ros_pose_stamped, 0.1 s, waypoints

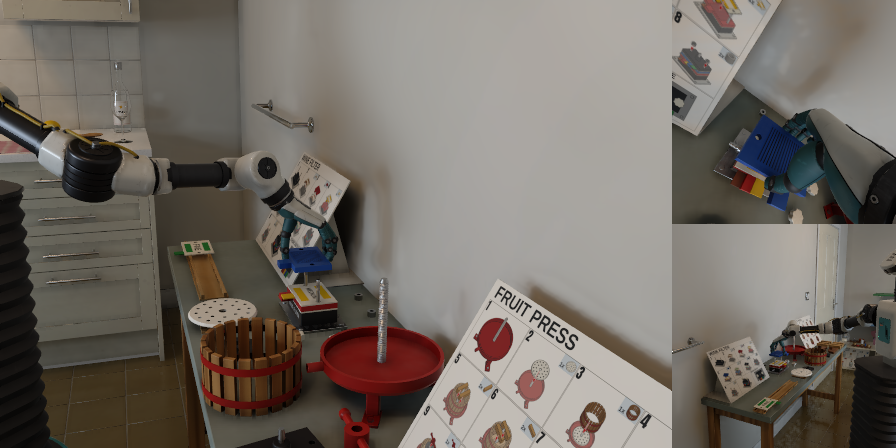R 406 -727 136, 0 0 -100, 76 -65 0, 75, tips 15 3 125, 21 92 126, 4 92 125, -12 92 122, -28 91 108. Base. Camera -720 -1501 596, 82 51 -27, 53 -85 1
pose: {position: {x: 0.4055, y: -0.7273, z: 0.1365}, orientation: {x: -0.908, y: -0.419, z: -0.001, w: 0.002}}
gripper: {position: 0.0748}
thumb: {thumb_x: 0.0149, thumb_y: 0.0027, thumb_z: 0.1248}
index: {index_x: 0.0208, index_y: 0.0925, index_z: 0.1259}
middle: {middle_x: 0.0043, middle_y: 0.0924, middle_z: 0.1252}
ring: {ring_x: -0.0122, ring_y: 0.0924, ring_z: 0.1215}
little: {little_x: -0.0279, little_y: 0.0906, little_z: 0.1084}
base: {forward: 0.0000, left: 0.0000, turn_left: 0.000}

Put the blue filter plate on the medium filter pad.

pose: {position: {x: 0.3949, y: -0.7447, z: 0.1328}, orientation: {x: -0.906, y: -0.422, z: -0.001, w: -0.002}}
gripper: {position: 0.0602}
thumb: {thumb_x: 0.0139, thumb_y: 0.0255, thumb_z: 0.1239}
index: {index_x: 0.0210, index_y: 0.0837, index_z: 0.1270}
middle: {middle_x: 0.0040, middle_y: 0.0836, middle_z: 0.1241}
ring: {ring_x: -0.0125, ring_y: 0.0887, ring_z: 0.1217}
little: {little_x: -0.0279, little_y: 0.0916, little_z: 0.1085}
base: {forward: 0.0004, left: 0.0003, turn_left: 0.000}
